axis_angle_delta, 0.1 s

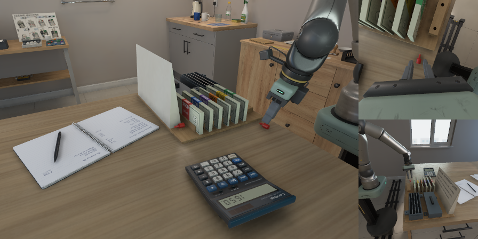R 447 -25 43, 9 -29 -95, -92 -40 4, 25. Base. Camera 913 376 350, -37 -79 -49, -90 44 -1

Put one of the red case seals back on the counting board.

position: -0.1 0.1 -0.3; rotation: -0.14 -0.18 -0.97 9.2
base: 0.0 0.0 0.0
